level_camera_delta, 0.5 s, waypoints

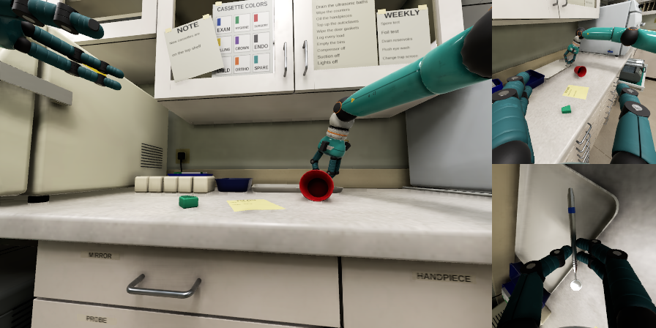R 264 5 593, -16 86 49, 42 51 -75, 5, tips 0 -11 146, 12 11 147, -12 11 147. L -209 -169 228, 84 14 52, 51 13 -85, 126, tips 0 75 145, 12 -74 147, -12 -74 147. Camera 65, 0 -7 100, 100 0 0

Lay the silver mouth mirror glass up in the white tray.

R486500525510537521495t500505498i500497499m500497499 L500500500
